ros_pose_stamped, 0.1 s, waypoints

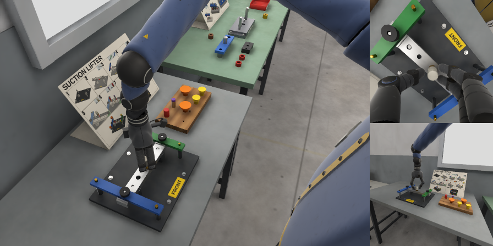R 643 87 107, -2 1 -100, -82 57 2, 29, tips 0 -27 176, 15 25 178, -15 25 178. Base. Camera 180 466 856, 43 -56 -71, -79 -61 0
pose: {position: {x: 0.6429, y: 0.0873, z: 0.1070}, orientation: {x: 0.464, y: -0.886, z: -0.009, w: 0.004}}
gripper: {position: 0.0294}
thumb: {thumb_x: 0.0000, thumb_y: -0.0267, thumb_z: 0.1764}
index: {index_x: 0.0152, index_y: 0.0251, index_z: 0.1781}
middle: {middle_x: -0.0152, middle_y: 0.0253, middle_z: 0.1779}
base: {forward: 0.0000, left: 0.0000, turn_left: 0.000}

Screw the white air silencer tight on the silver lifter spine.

pose: {position: {x: 0.6423, y: 0.0867, z: 0.1069}, orientation: {x: 0.561, y: -0.828, z: -0.010, w: 0.004}}
gripper: {position: 0.0265}
thumb: {thumb_x: 0.0000, thumb_y: -0.0248, thumb_z: 0.1764}
index: {index_x: 0.0152, index_y: 0.0233, index_z: 0.1781}
middle: {middle_x: -0.0152, middle_y: 0.0249, middle_z: 0.1780}
base: {forward: -0.0001, left: 0.0000, turn_left: 0.000}
